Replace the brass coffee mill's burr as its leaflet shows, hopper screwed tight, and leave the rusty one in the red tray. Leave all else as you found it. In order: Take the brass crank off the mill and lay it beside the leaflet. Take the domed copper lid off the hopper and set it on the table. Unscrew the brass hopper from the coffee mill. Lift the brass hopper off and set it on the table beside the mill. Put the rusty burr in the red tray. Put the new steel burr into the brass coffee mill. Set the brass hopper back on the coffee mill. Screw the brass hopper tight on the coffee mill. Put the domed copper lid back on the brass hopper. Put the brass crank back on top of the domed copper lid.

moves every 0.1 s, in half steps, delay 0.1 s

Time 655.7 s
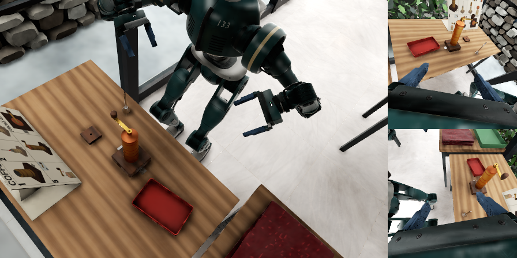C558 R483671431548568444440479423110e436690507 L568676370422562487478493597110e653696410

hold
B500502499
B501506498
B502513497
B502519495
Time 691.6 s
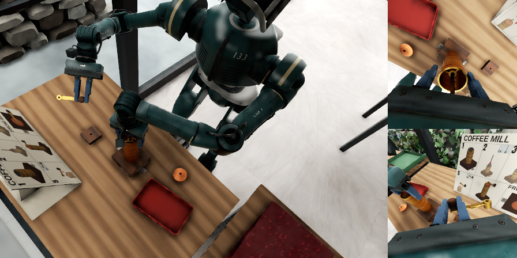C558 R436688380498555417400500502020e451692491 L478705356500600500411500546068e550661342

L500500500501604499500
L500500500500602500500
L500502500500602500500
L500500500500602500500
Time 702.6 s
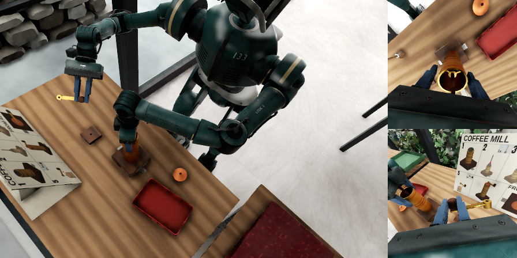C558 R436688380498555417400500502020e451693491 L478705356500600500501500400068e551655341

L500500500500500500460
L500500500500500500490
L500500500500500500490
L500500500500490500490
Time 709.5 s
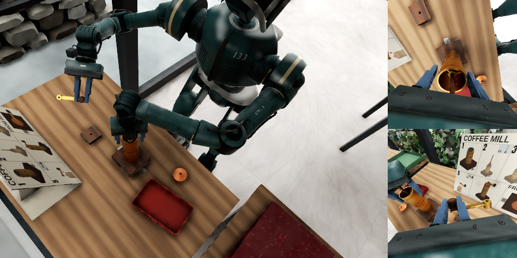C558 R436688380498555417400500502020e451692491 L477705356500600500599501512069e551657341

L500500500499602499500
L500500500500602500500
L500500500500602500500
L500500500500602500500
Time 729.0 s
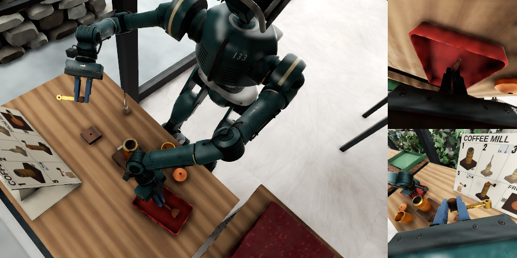C558 R436688380498555417400500502020e451693491 L510743313543582462553511584007e553664340

hold
hold
L500494503
L497482506
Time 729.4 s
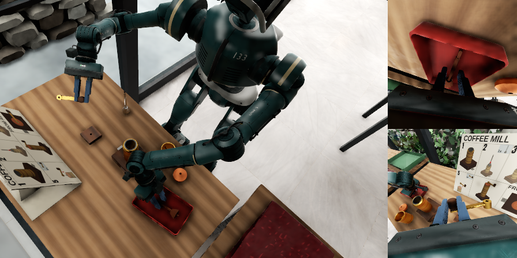C558 R436688380498555417400500502020e451693491 L510743313543582462553511584026e553664340

L491464508
L487446509501500501500
L484436524505500509529
L480432543511500517500
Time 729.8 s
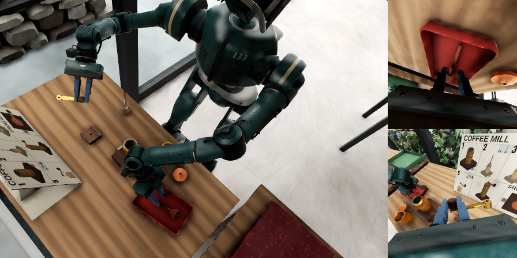C558 R436688380498555417400500502020e451693491 L508736315543582462554511584026e553659339

L477436563516500523500
L473442577519498526500
L473450583520498530500
L476458583522500532500
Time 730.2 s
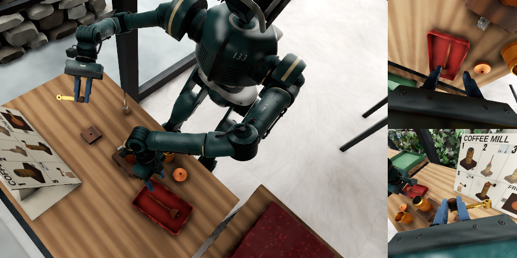C558 R436688380498555417400500502020e451693491 L503721328528592472552511585055e559649335

L478464578522500532500
L478470576520498530500
L476474574520498530500
L476476571522500532500
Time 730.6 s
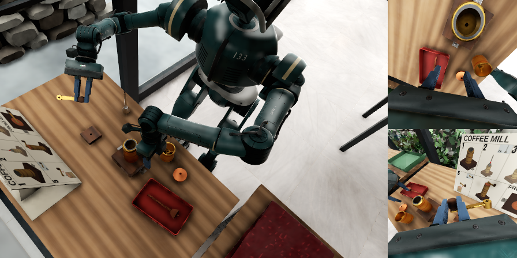C558 R436688380498555417400500502020e451693491 L498712345504599486549510587055e566645331

L476480569522500532500
L476482569522500532500e520506489
L475482570522500532500
L475482570522500532500
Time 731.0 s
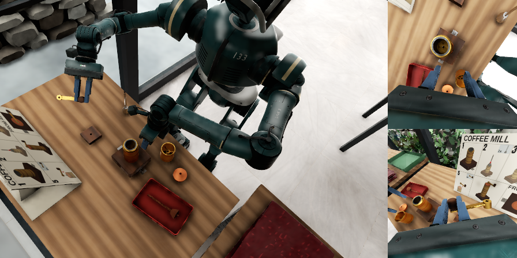C558 R436688380498555417400500502020e451693491 L492708361480598502546508588055e571646328

L475484570520500530500
L473484574520500530500
L472486578520500533500
L470490582520500533500
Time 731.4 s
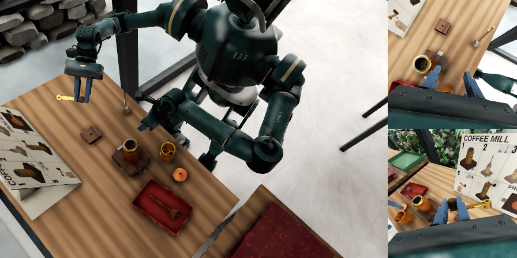C558 R436688380498555417400500502020e451693491 L486703377457589516545505589055e572651327

L466494587522500532500
L460500592522500532500
L457508589519500529500
L456520582517500527500
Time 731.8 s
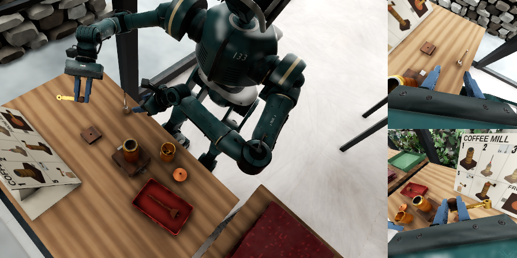C558 R436688380498555417400500502020e451693491 L478702396437572529543502590055e568661329

L461526561513500523500
L473524533508500514500e488546522
L484516512504500507500
L494508503
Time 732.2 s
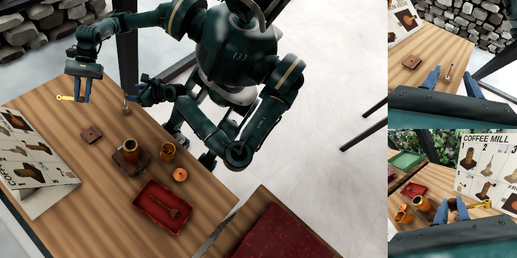C558 R436688380498555417400500502020e451693491 L470707409426558535543500590055e562675336

hold
L501502499
hold
L497504500500502500500
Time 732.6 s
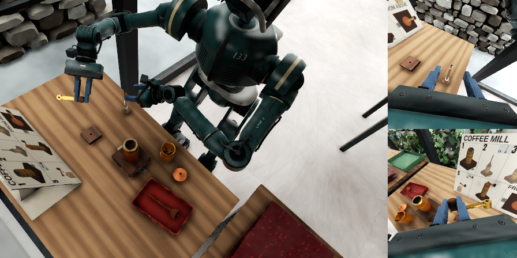C558 R436688380498555417400500502020e451693491 L470708410426556536543500590055e562676336

L494508500499504499500
L490514504497512497500
L484522507499520496500
L480524505499520496500
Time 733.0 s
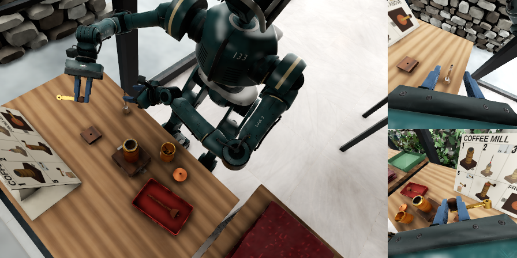C558 R436688380498555417400500502020e451693491 L468711411429558540549500587055e561675337

L481524506499516499500
L483524508499510499500
L483528508e481498515
L483528511
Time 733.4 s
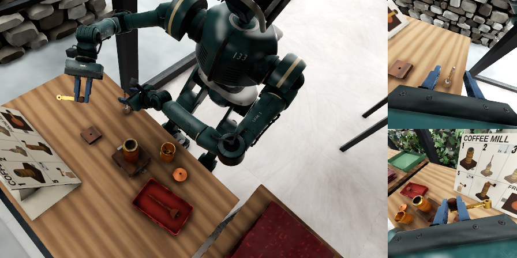C558 R436688380498555417400500502020e451693491 L464716412435560547558500581055e556670339

L485524511
L493516507
L496508501
hold
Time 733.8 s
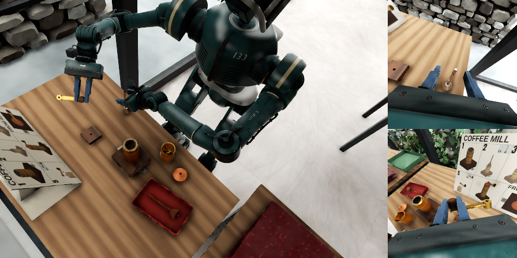C558 R436688380498555417400500502020e451693491 L461721414435560547558500581055e553672342

hold
L501498501500500500460
L501498501500500500460
L500500500500500500460
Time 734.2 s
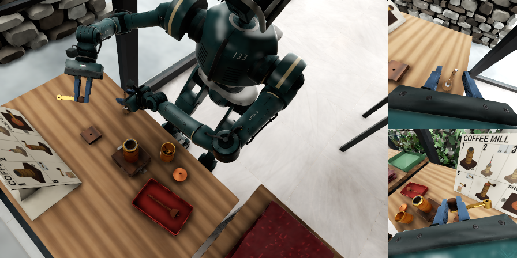C558 R436688380498555417400500502020e451693491 L461721414435560547558500581045e553672342

L500500500500500500460
hold
L500500500
hold
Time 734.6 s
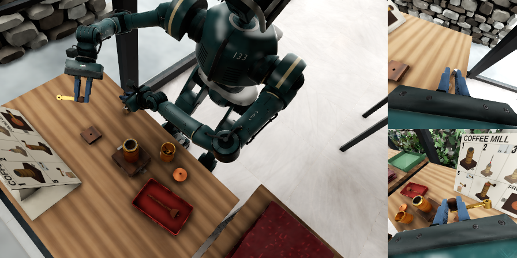C558 R436688380498555417400500502020e451693491 L461721414435560547558500581009e553672342

hold
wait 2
L500488500
L500474497500498500500
L500452486501490501500
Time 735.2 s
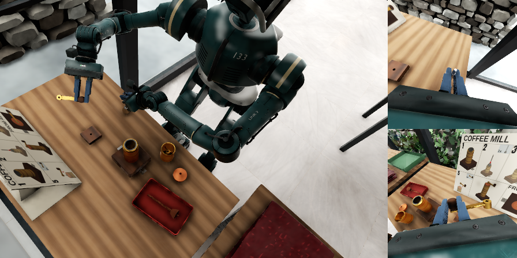C558 R436688380498555417400500502020e451693491 L461720414435560547558500581007e553672342

L501434472501480501500
L503426453500472500500e523480475
L505428438500468500500e525474474
L508436432500464500500e525480477
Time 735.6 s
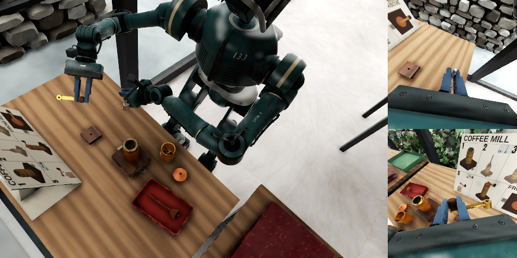C558 R436688380498555417400500502020e451693491 L462707408429560537546500589007e557668338

L508444432500464500500
L508452435499464501500
L509458437499462501500
L511460438500464500500
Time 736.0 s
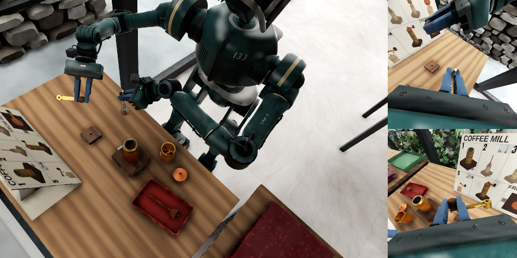C558 R436688380498555417400500502020e451693491 L463694393421559516520500598007e562664333

L512462437500464500500
L515464434500464500500e509474492
L517464430500464500500
L521466420500464500500
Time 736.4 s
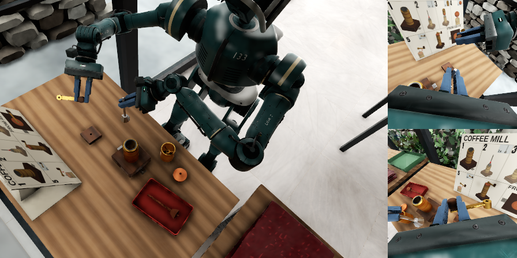C558 R436688380498555417400500502020e451693491 L466685378420559494492500600007e565661331

L524470417500464500500
L525482422500470500500
L523494434500476500500
L516514455499482499500
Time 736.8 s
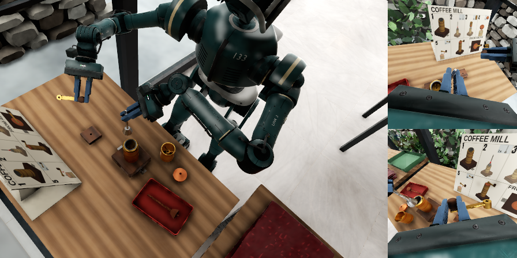C558 R436688380498555417400500502020e451693491 L472679360424560473466499594007e570657328

L509530475499486499500
L503532489
L503528497
L503516500
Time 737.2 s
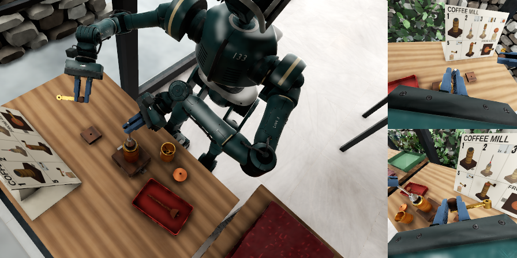C558 R436688380498555417400500502020e451693491 L474684354428560465457500590007e572660327

hold
hold
L499500501
L498502504
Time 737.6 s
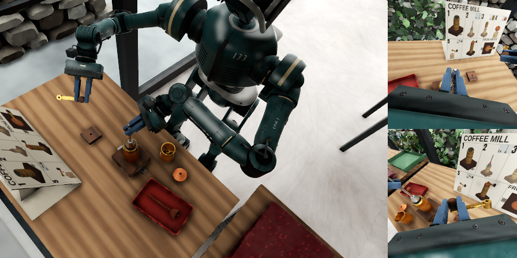C558 R436688380498555417400500502020e451693491 L474686354428560465457500590007e573661327

L500506503
L501510501
L500518500
L500524500e503508500
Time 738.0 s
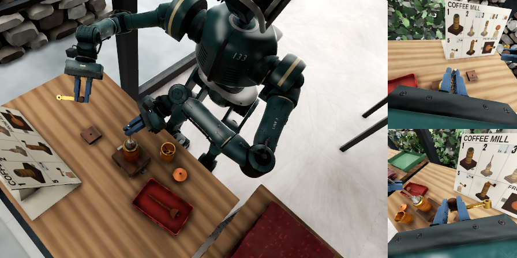C558 R436688380498555417400500502020e451693491 L474688354428560465457500590007e573662327

L500530500e506514500
L501532501e504518502
L501528501e501512501
L500518500
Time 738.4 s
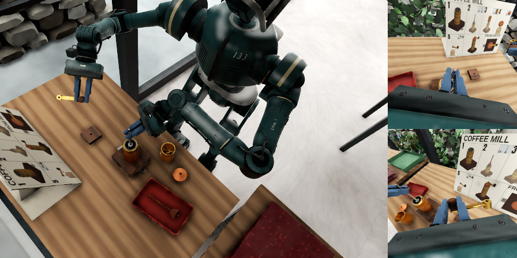C558 R436688380498555417400500502020e451692491 L474695354428560465457501590007e573665327

L500508500501500501500
hold
hold
hold
L499504501500500500529
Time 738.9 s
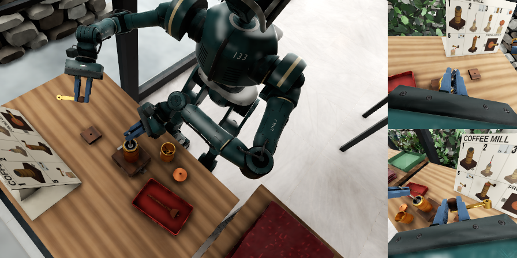C558 R436688380498555417400500502020e451693491 L474696354428560465457500590007e573666327

hold
L500500500
hold
hold
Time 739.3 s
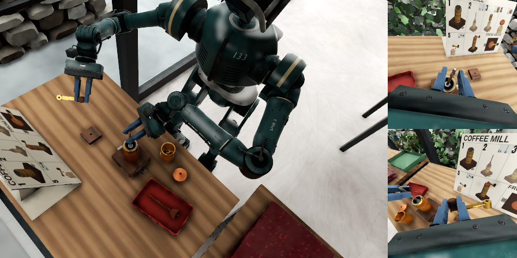C558 R436688380498555417400500502020e451693491 L474697354428560465457500590031e573667328

hold
L506496503
L514488506
L527478511
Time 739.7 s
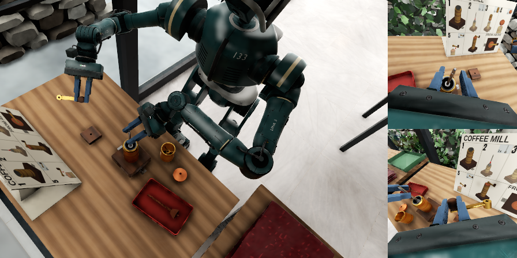C558 R436688380498555417400500502020e451693491 L475697354428560465457500590036e573667327

L538470517
L540474517502500496540
L538488514505502490540
L539510510506504483540
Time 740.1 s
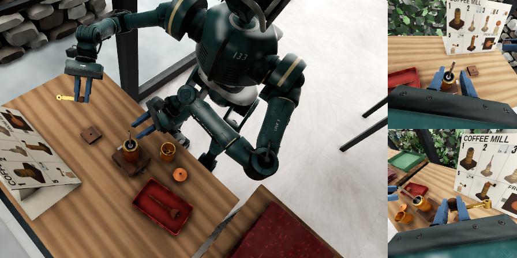C558 R436688380498555417400500502020e451693491 L482691358428560466457500590037e576664326

L545532507509504475538
L545544504511504468500
L542548504512506466500
L538546503514506465500
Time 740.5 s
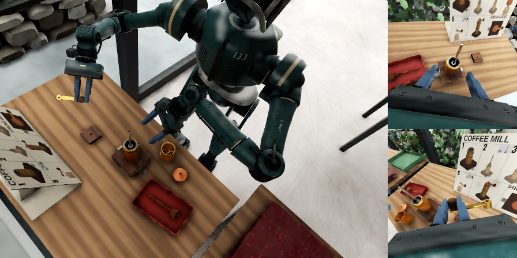C558 R436688380498555417400500502020e451693491 L492697359439574472460501592073e580663324

L535546503513506464500e501496499
L534544504513506464500e497496500
L534542504514504465500e496500501
L534544504514504465500
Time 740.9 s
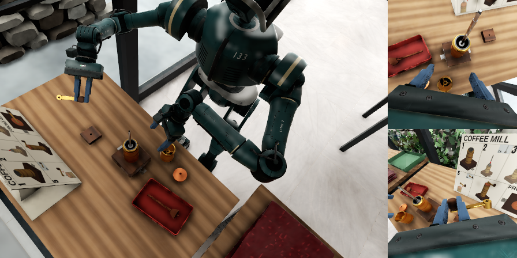C558 R436688380498555417400500502020e451692491 L500707360461590483465502594084e581663324

L534548504513506464500
L534550504512506466500
L532554505512506469500
L525548504509504475500
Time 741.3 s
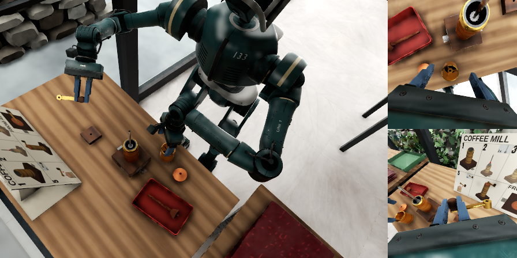C558 R436688380498555417400500502020e451692491 L507718361486599494469501595084e579665325

L514534500506502483500
L506520500503502492500
L501508501
hold
